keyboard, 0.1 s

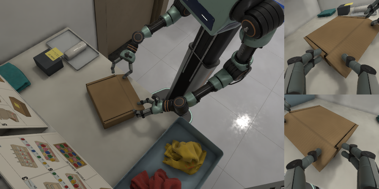R -12 999 723, -41 57 -72, -91 -19 37, 51, tips 0 -35 145, 12 33 147, -12 33 147. L 101 997 506, -86 49 14, 30 27 91, 51, tips 0 34 145, 12 -33 146, -12 -34 147. Base. Camera 1080, 11 86 51, 99 -12 0

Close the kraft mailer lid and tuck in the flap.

R> r2 s2 k1 q3 j4 x1 L> a1 w1 k2 e3 j3 x1
